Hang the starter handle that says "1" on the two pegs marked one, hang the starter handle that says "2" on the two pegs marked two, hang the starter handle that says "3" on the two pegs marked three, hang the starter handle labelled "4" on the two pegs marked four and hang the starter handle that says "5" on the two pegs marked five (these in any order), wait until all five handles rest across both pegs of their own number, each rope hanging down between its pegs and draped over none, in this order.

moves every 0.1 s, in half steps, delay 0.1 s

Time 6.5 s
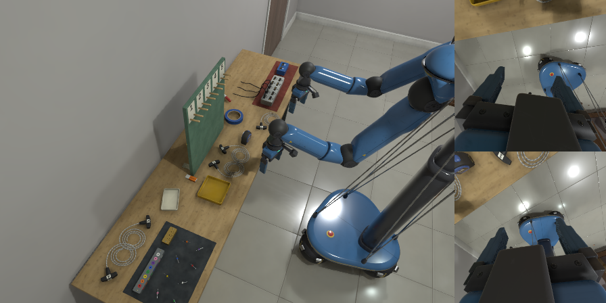C551 R596771547500600500568500573094e674720528 L552771452500600500569500573094e627737439

hold
R509500511500502500500 L510504510501502501500
R522504529500508500500 L525512526503504503500
R537506548500512500500 L541520541504508504500
R549508562501516501500 L553526555506510505500
R555508570501518501500 L560530561507512507500
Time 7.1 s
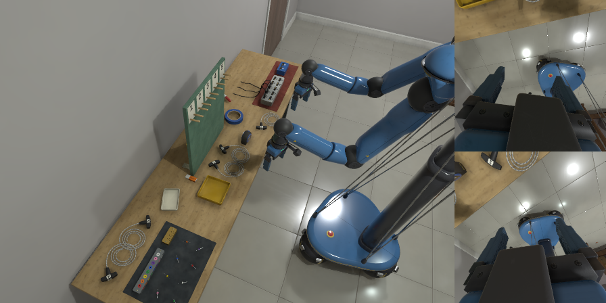C551 R604772557499600500575500567094e679723531 L560775460497600503572500569094e636740440

R559508574500520503500 L565532565509512508495
R560508577502520504500 L566532567510512507500
R561510576503520503500 L568532565510514507490
R559508574501520501500 L568532565510514507500
R556508571501520501500 L569532567510514507500
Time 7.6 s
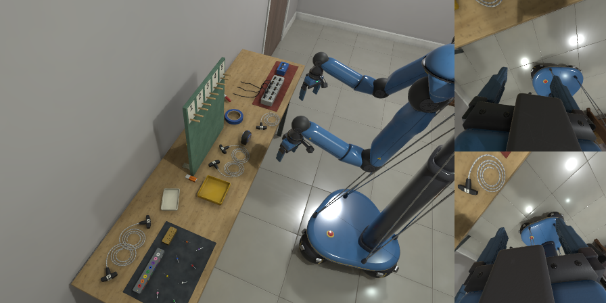C551 R620774578497600501586502551094e690729538 L578784479491599512581500559084e654743437

R549506562501516501500 L566530564510512507500
R540506548501512501500 L562530560512512505500
R524502530501508501500 L556526552510512504500
R509500511 L545520542507510504500
L528512526506506503500
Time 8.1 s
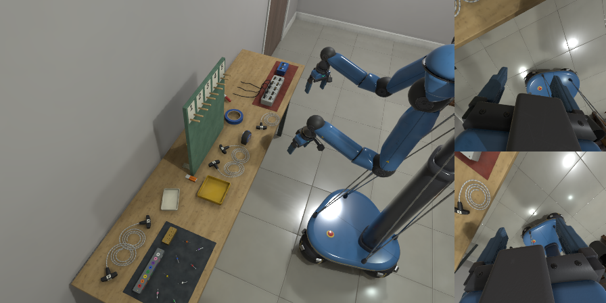C551 R629776589495600502591503542094e695730541 L595792495487597521587501550084e663743431

L510504510
hold
R500500500
L500500500
B501501500
B505505500
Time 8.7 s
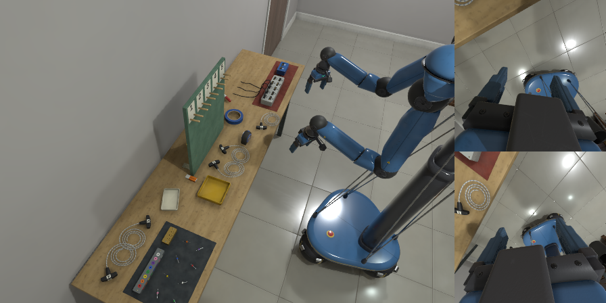C551 R629776589496600503591503542094e695730541 L596792496487597523587500549084e664743431

B509510500
B513515500
B518520500
B522524500
B525528500
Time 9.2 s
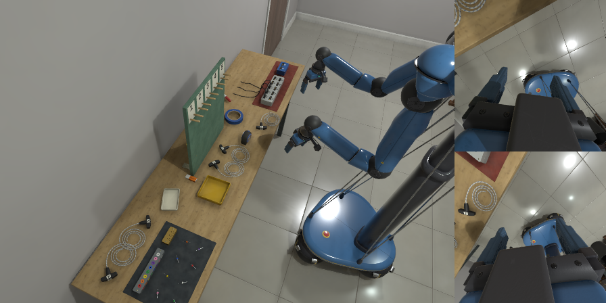C551 R619776588495600503591503542094e682730540 L586792495487597523587500549084e651743430

B528531499
B531534499
B532536500
B534538500
B535539499
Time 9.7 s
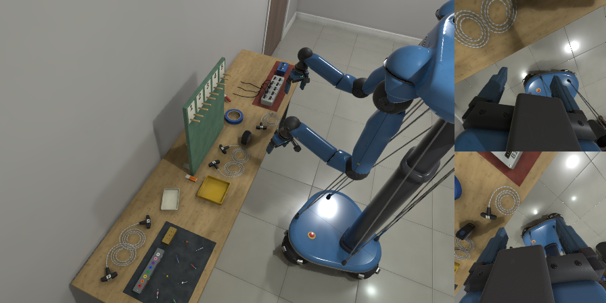C551 R594776586496600503591503542094e657730538 L561792493487597523587500549084e625743427

B536540499
B536540500
B535539500
B534537500
B532536500
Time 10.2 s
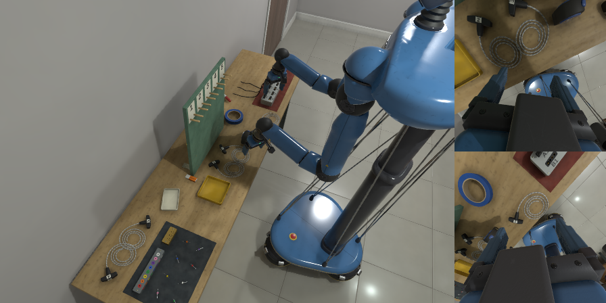C551 R564776584496600503591503542094e627730535 L531793491488597523587500549084e596743425

B530533499
B527530499
B524527500
B520523500
B517518500
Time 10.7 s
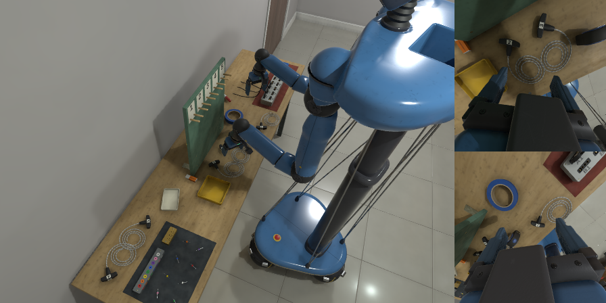C551 R541776582496600503591503542094e606730534 L508793489488597523587500549084e574743423

B513513500
B508509500
hold
hold
hold
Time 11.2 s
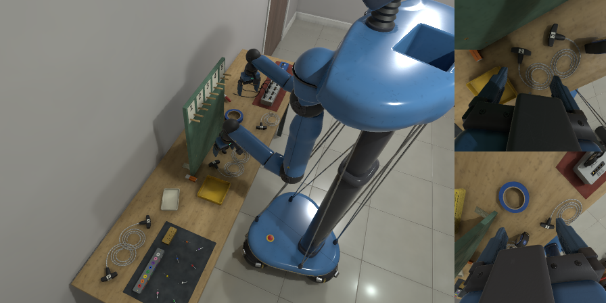C551 R533776582496600503591502542094e600730533 L500793489488597523587500549084e568743423

hold
hold
hold
L489516503
L482532505
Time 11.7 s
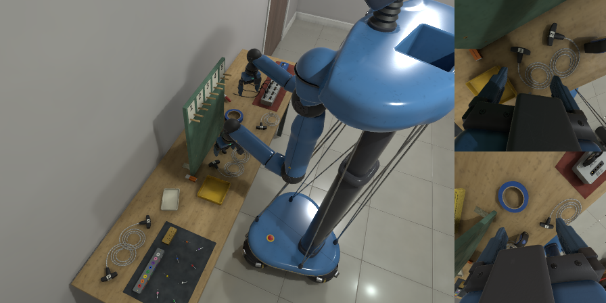C551 R534776582496600503591503542094e600730533 L501793489487597523587500549084e568743424

L482538505
L485536505
L489524503
hold
hold
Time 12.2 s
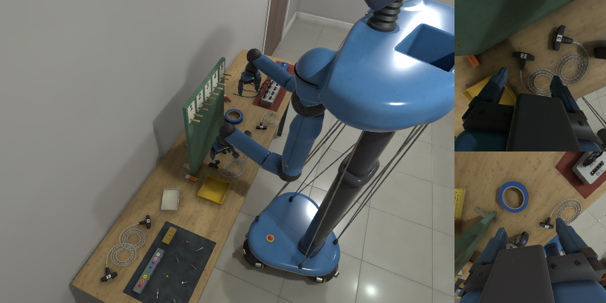C551 R534776582496600503591503542094e600730533 L496802490488597523587500549084e565744426

hold
hold
hold
L488530508
L476560514
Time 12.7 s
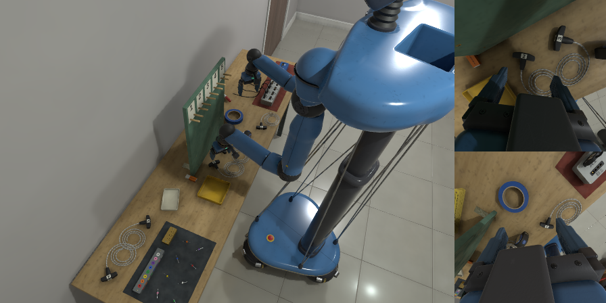C551 R534776582496600503591503542094e600730533 L495804490487597523587500549084e564744427

L472566515500502500500
L472562512
L479552508
L487540505
L494532503
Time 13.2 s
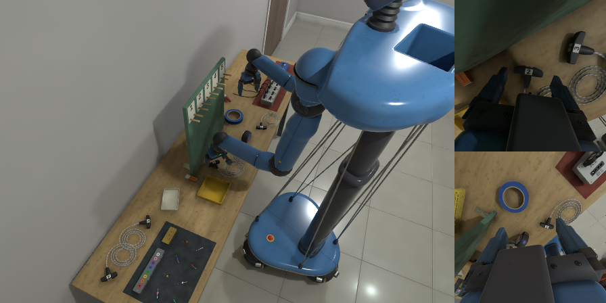C551 R534776582496600503591503542094e600730533 L489821493488597523588500548084e557743432

L500526500
L501520499
L500514500
L499508501
hold
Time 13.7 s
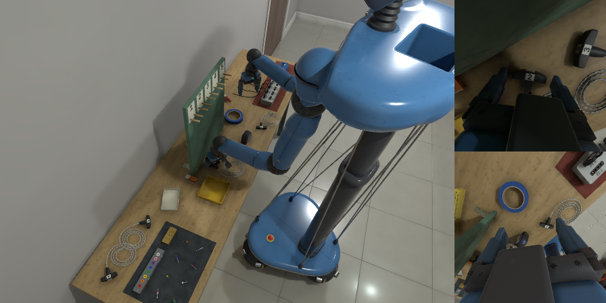C551 R534776582496600503591503542094e600730533 L489826494488597523588500548084e556743433

hold
L501498499500500500460
L501500499500500500460
L500500500500500500460
L500500500500500500460
L500500500500500500460
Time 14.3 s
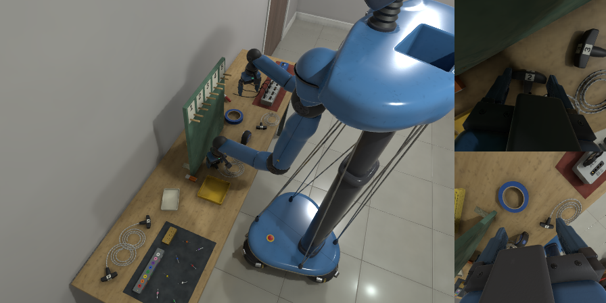C551 R534776582496600503591503542094e600730533 L488826494486596523588502548058e556743433

L511502500500500494460
L511502500500502494460
L515504498500502494466
hold
L517504497
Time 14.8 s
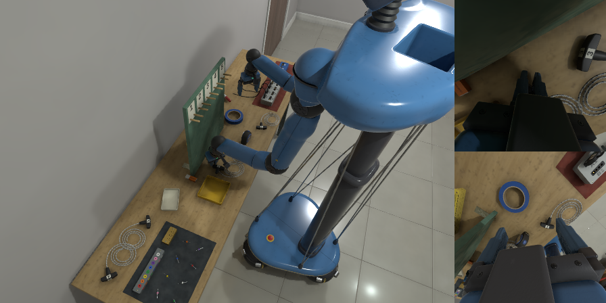C551 R534776582496600503591503542094e600730533 L487826494487596523588500547000e555743434

hold
hold
hold
hold
hold
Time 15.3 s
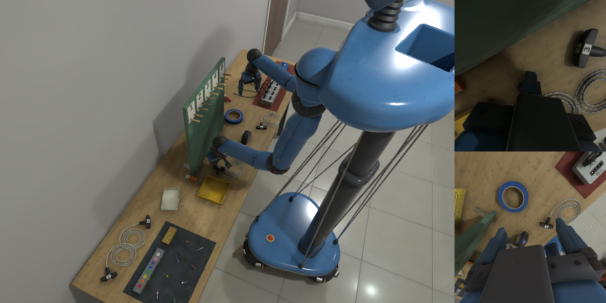C551 R534776582496600503591503542094e600730533 L489826494488597523588500547000e555743434

hold
hold
hold
L500500500500500500540
L500500500500500500540
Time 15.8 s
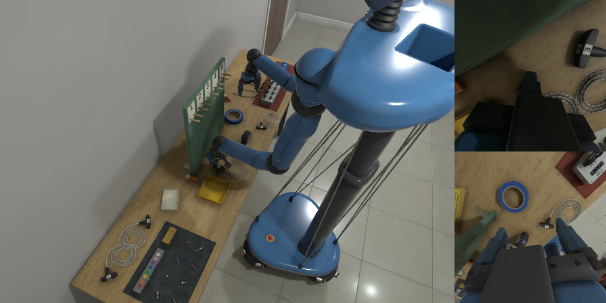C551 R534776582496600503591503542094e600730533 L489826493488597523588500547000e555743434

L500500500500500500540
L500500500500500500540
L500498500500500500540
L501498499500500500540
L501500499500500500540
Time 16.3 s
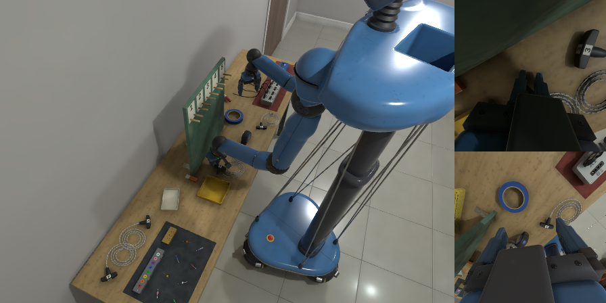C551 R534776582496600503591503542094e600730533 L489826494488597523588500547033e555743434

L500500500500500500532
hold
hold
L501494499
L504478498
